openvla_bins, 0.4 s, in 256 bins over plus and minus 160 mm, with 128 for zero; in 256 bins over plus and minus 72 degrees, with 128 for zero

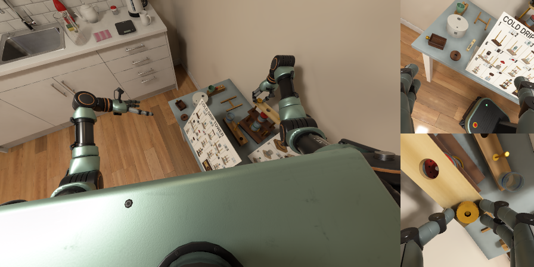R 354 -199 788, 0 43 90, -100 -3 1, 34, tips 0 -27 146, 12 25 146, -12 25 147. L -298 -130 699, 65 -5 76, 69 46 -56, 126, tips 0 75 145, 12 -74 147, -12 -74 147. Base. Camera 890, 0 -43 -90

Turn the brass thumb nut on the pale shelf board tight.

128 127 128 128 92 52 54 128 132 128 128 125 128 128 125 128 128 128 128 128 128 128 255 128 128 128 128 128 128 128 128 128 128 128 128
